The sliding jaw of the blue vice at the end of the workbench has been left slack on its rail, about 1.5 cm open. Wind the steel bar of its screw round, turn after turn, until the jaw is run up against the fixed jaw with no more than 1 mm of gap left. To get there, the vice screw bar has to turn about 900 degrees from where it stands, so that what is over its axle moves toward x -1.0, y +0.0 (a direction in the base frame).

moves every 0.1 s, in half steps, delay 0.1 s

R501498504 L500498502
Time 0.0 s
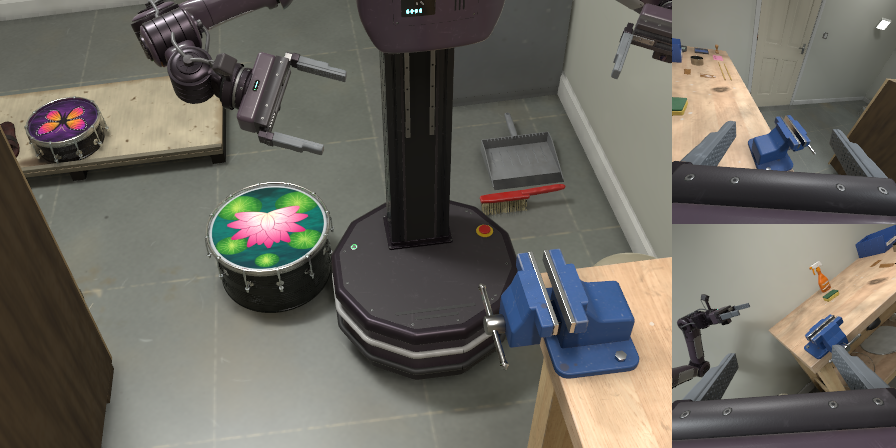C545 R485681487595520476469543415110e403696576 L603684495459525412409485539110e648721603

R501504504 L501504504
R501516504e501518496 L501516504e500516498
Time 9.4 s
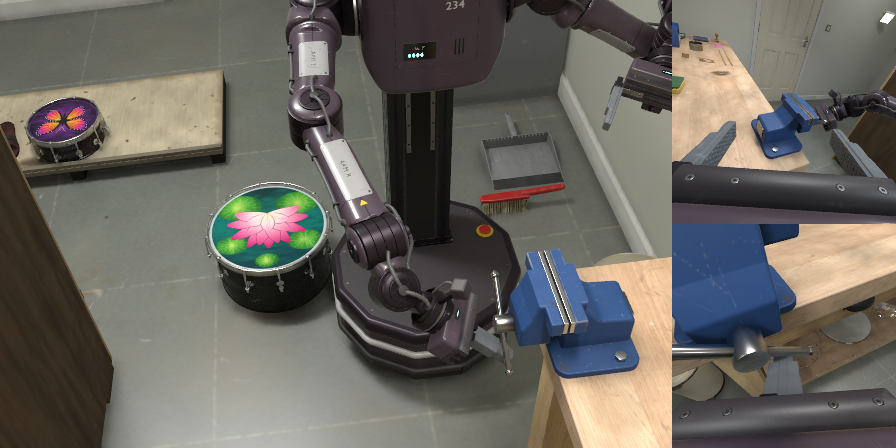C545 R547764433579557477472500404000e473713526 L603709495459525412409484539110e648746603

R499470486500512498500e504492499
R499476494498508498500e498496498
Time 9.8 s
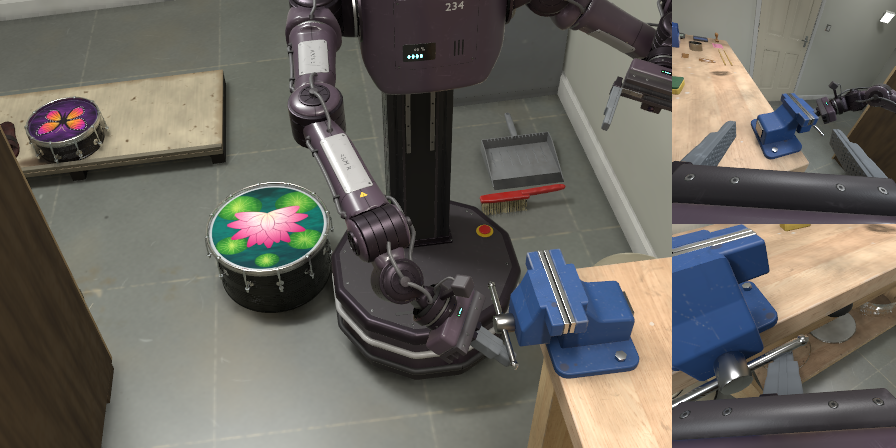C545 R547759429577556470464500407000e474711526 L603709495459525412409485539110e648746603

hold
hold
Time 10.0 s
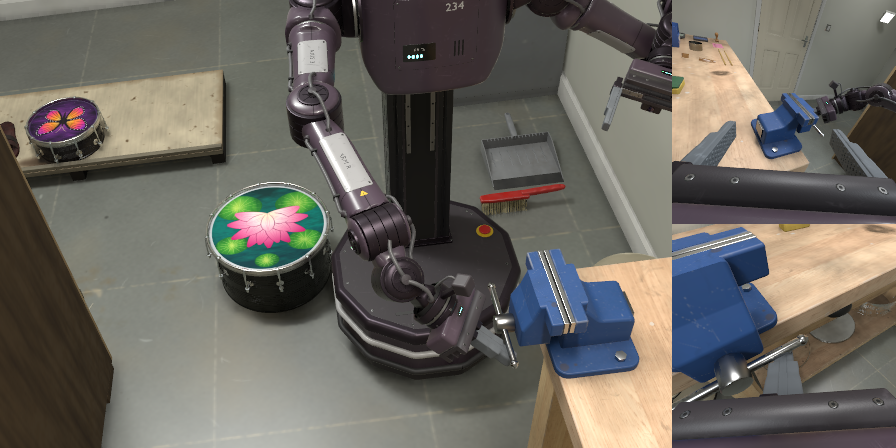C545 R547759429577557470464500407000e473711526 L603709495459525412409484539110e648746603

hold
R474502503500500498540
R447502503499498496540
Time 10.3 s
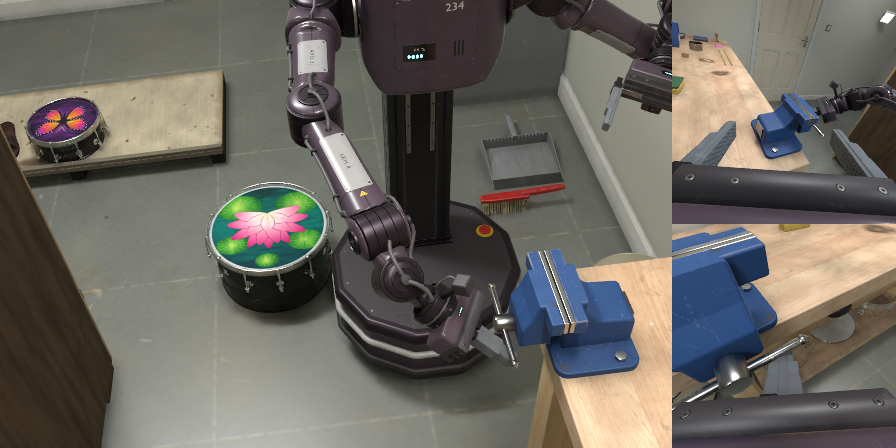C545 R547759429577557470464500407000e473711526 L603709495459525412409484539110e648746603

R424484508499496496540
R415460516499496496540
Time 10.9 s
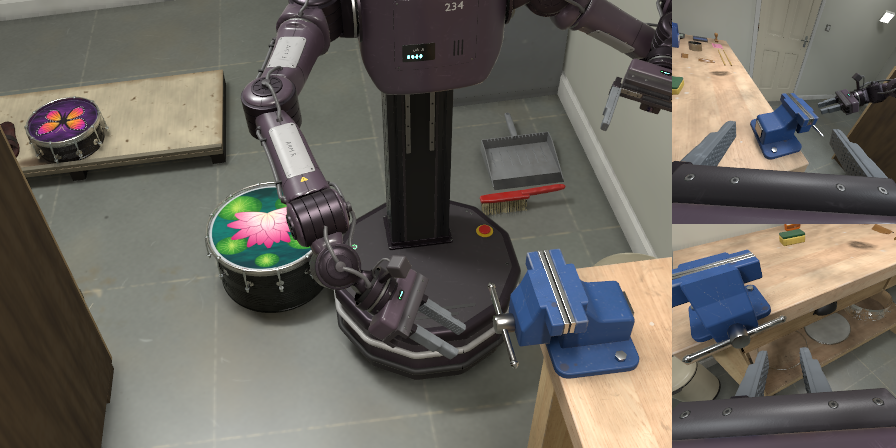C545 R525745431581552472467500405043e454706528 L603709495459525412409485539110e648746603

R475438507500496498540 L500498502
R485460507500498498538
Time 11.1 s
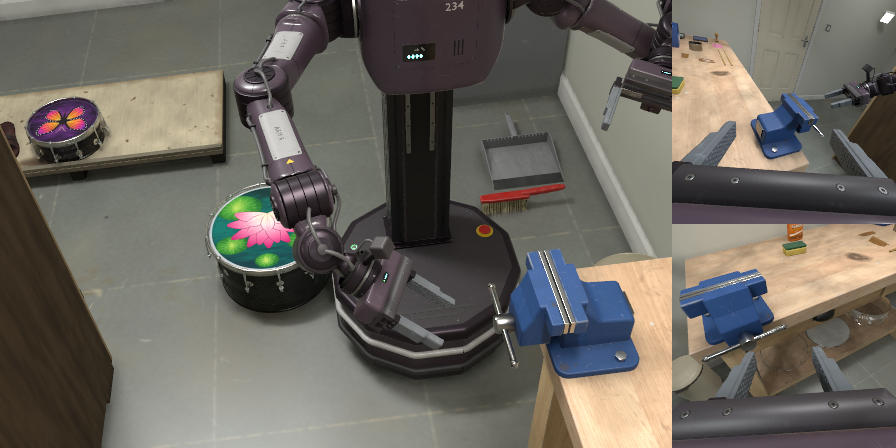C545 R521736432582551474470500405072e452701529 L603709495459525412409484539110e648746603

R493480506
hold
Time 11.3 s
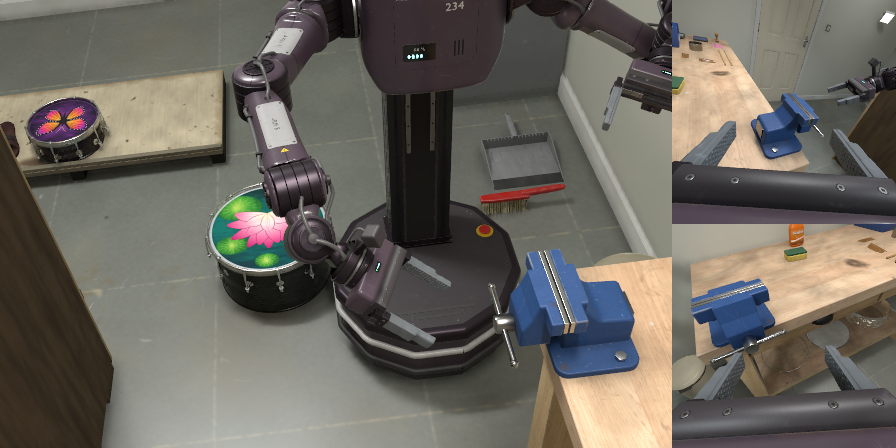C545 R519731432582550474470500405101e452699529 L603709495459525412409484539110e648746603

hold
hold
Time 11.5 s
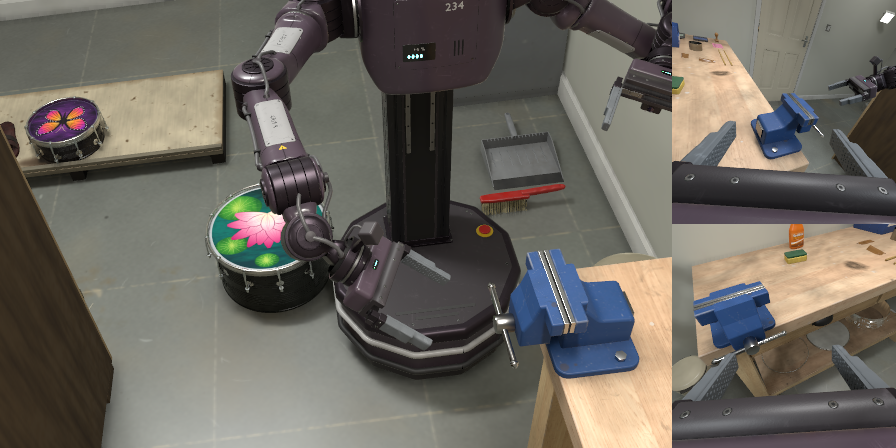C545 R519731432583550474470500405110e452698529 L603709495459525412409484539110e648746603

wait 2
R499500506
hold
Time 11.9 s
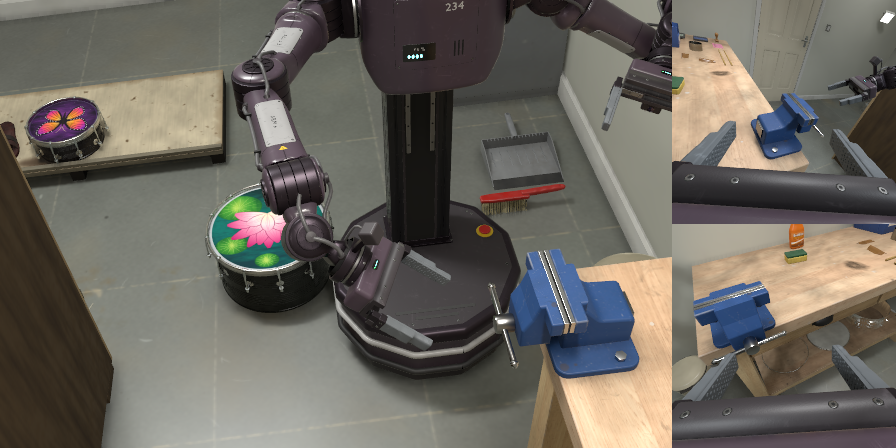C545 R519731432583550474470500404110e452698529 L603709495459525412409484539110e648746603

hold
hold
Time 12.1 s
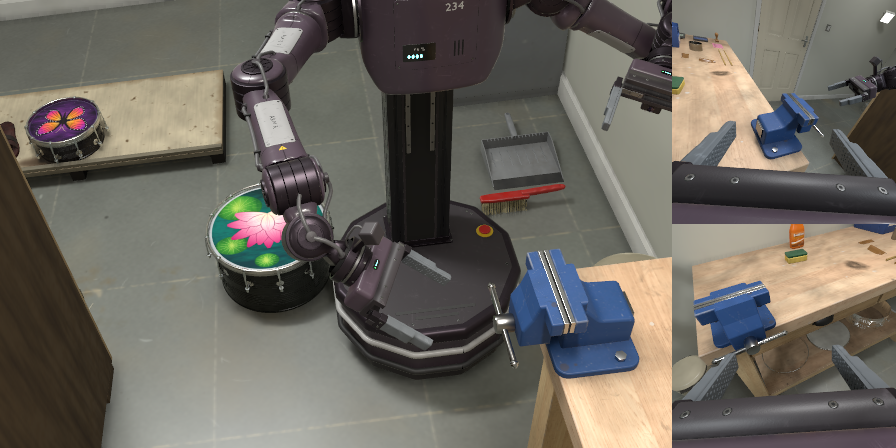C545 R519731432583550474470500404110e452699529 L603709495459525412409484539110e648746603

hold
hold
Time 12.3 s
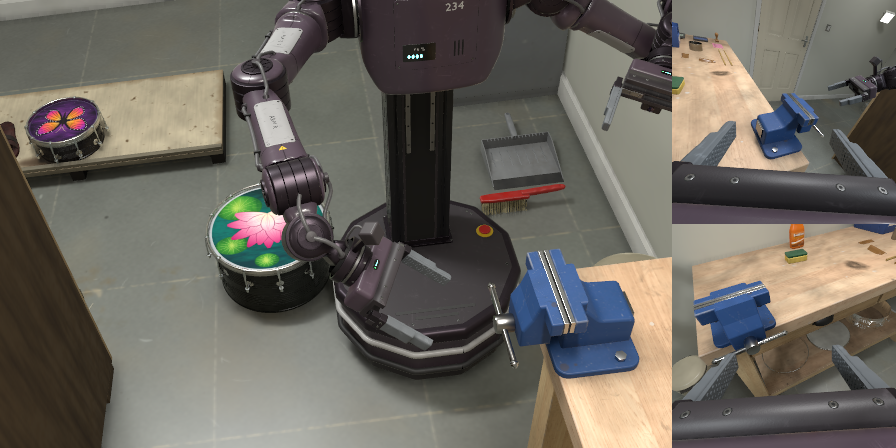C545 R519731432583550474470500404110e452699529 L603709495459525412409484539110e648746603

hold
hold
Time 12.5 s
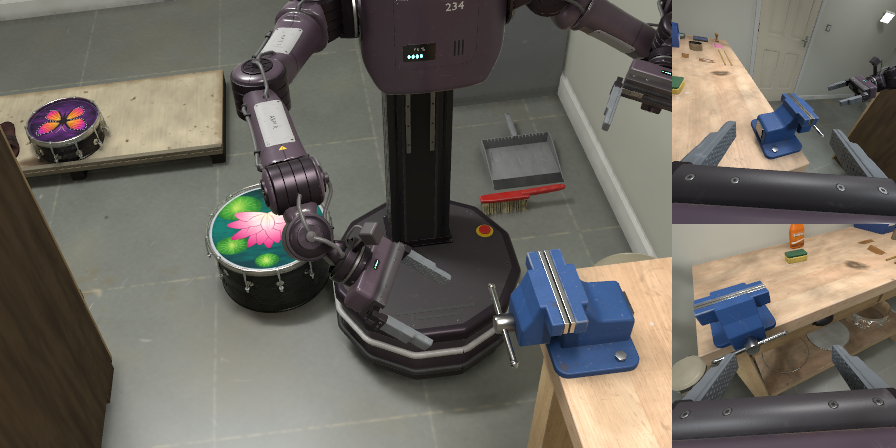C545 R519731432583550474470500404110e452699529 L603709495459525412409484539110e648746603

hold
hold
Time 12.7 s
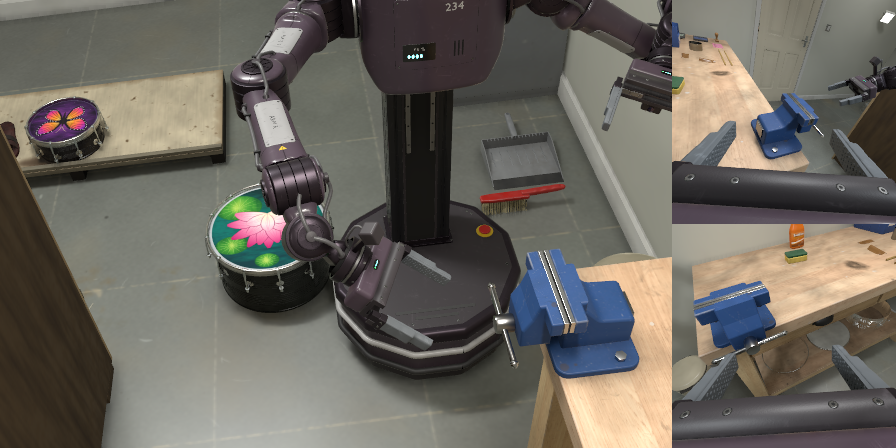C545 R519731432583550474470500404110e452699529 L603709495459525412409484539110e648746603

done
